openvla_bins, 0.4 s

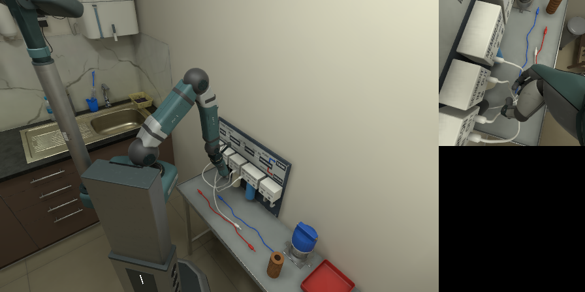R 26 131 1374, 4 12 99, 32 94 -12, 11, tips 18 28 107, 17 67 108, 6 43 72. Base. Camera 1933, 3 -81 -59

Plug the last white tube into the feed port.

106 129 85 111 95 103 30 128 128 128 128 128 128 128 128 128 128 128 128
